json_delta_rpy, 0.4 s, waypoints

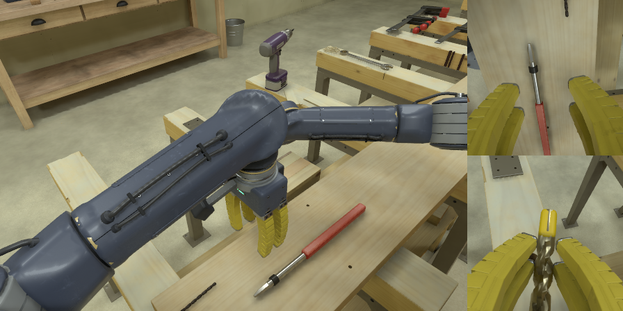R 829 -180 100, 75 -18 -64, -24 -97 0, 19. L 472 84 200, 3 -4 -100, 100 8 3, 50. Camera 173 306 668, 67 -41 -62, -56 -83 -5

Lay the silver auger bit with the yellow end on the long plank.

{"right": {"position": {"x": -128.3, "y": -70.5, "z": 1.4}, "rotation": {"roll": 0.0, "pitch": 0.2, "yaw": -0.1}, "grip": 0.13}, "left": {"position": {"x": -0.1, "y": 0.0, "z": 0.0}, "rotation": {"roll": 0.1, "pitch": 0.0, "yaw": 0.0}}}
